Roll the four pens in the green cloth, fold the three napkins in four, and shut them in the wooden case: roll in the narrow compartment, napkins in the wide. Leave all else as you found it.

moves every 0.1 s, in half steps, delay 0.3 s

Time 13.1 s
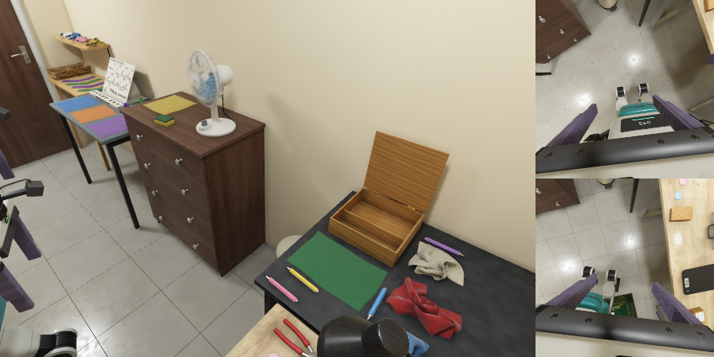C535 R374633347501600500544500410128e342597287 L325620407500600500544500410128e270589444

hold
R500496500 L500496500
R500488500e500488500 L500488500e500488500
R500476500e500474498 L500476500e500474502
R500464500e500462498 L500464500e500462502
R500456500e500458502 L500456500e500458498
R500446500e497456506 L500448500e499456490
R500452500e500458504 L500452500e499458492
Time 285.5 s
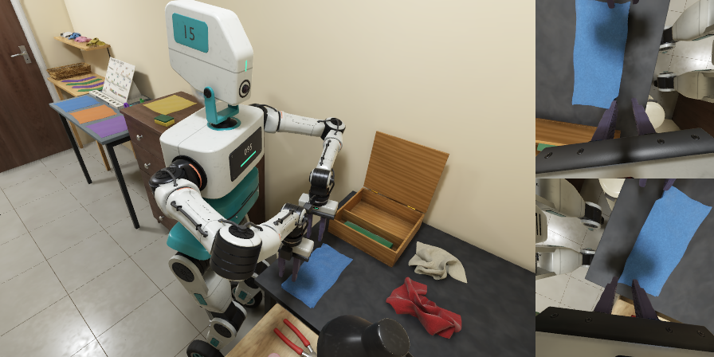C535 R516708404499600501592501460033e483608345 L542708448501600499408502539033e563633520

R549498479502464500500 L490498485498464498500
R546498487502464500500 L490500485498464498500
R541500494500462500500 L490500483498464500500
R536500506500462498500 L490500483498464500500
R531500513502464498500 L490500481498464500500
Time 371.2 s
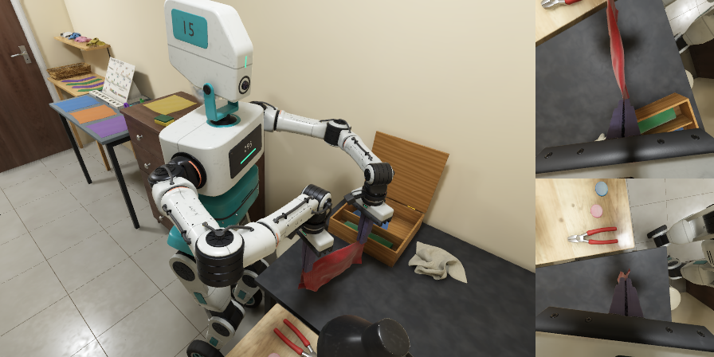C535 R528684394500600500451500587002e476606340 L576684421500600501451499587002e561623494

L500500500
hold
hold
hold
hold
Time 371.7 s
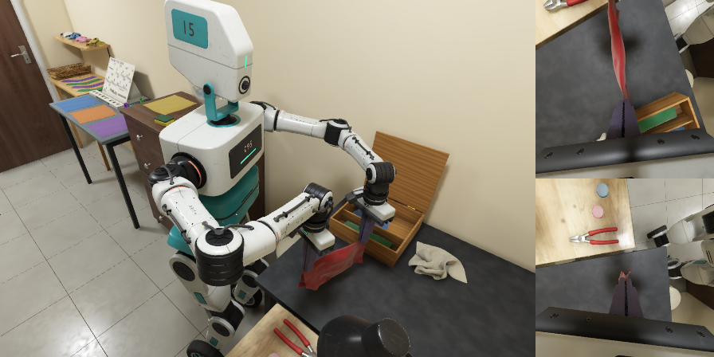C535 R528683394500600500451500587002e476606340 L576684421500600501451499587002e561622494

hold
hold
hold
hold
hold
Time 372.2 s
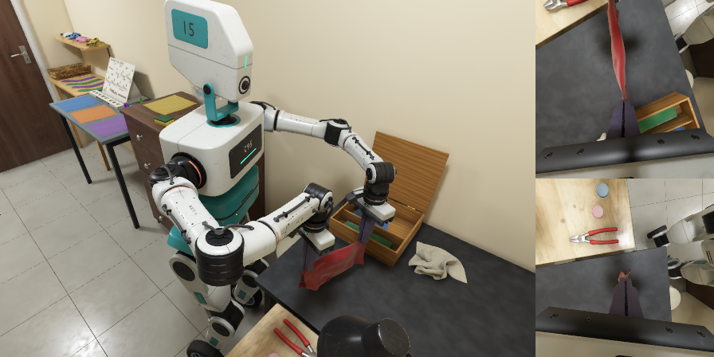C535 R528683394500600500451500587002e476606340 L576684421500600501451499587002e561622494

hold
hold
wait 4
R480436538500502500500 L480438538e513468544
R467394565e510444517 L467394565
R488472517e505482507 L492470519
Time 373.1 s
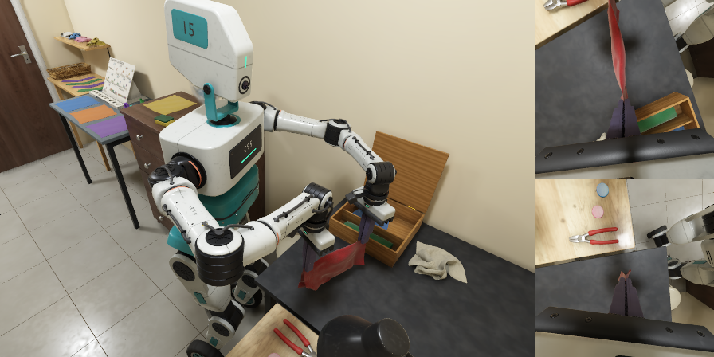C535 R528683394500600500451500587002e476606340 L576684421500600501451499587002e561622494

R520568460e495530489 L520568460
R508526483e496510496 L506528483
R480434538e505466511 L480434538
R490474519e504490504 L492472519
R518566462e493532489 L520566464
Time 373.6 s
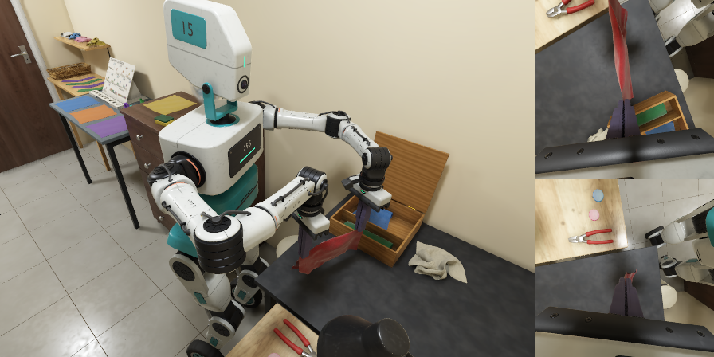C535 R526678397499600500452500587002e477603341 L574679424499600501451499587002e562619497

R510526479 L508528481
R480436534502500500500 L480436534
R490474519 L492474517
R523576458 L523578458
R528590443e491540487 L528594443
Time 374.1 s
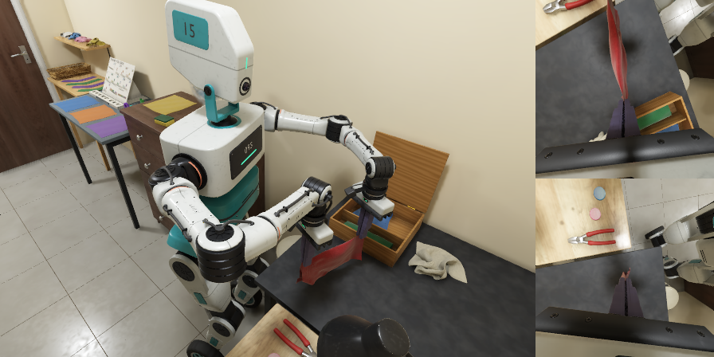C535 R527678396499600502452498588002e477603341 L574679423499600502451497587002e563619498

R511536475
L500498502
L500498504
hold
hold
